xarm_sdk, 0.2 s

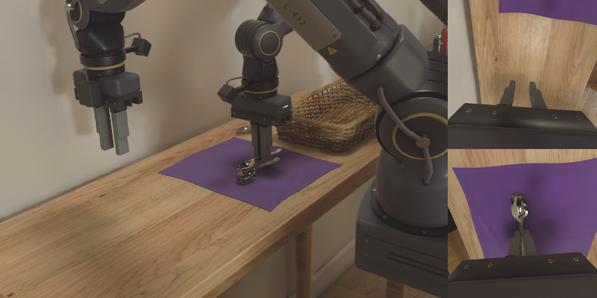R 423 48 35, 0 -1 -100, 100 -1 0, 6. L 516 329 130, 0 0 -100, -100 1 0, 28. Base. Camera -180 867 452, 60 -71 -37, -77 -63 -5
right.set_servo_cartesian([423.4, 48.4, 35.3, -179.8, 0.3, 89.3])
right.set_gripper_position(43)
left.set_servo_cartesian([515.6, 329.1, 130.0, -179.8, -0.1, -90.6])
left.set_gripper_position(214)
base.move(0.0, 0.0, 0.0)

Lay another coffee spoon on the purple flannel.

right.set_servo_cartesian([423.5, 48.8, 26.5, -180.2, 0.0, 89.3])
right.set_gripper_position(136)
left.set_servo_cartesian([515.5, 329.1, 130.1, -179.8, -0.1, -90.6])
base.move(-0.1, 0.0, 0.0)
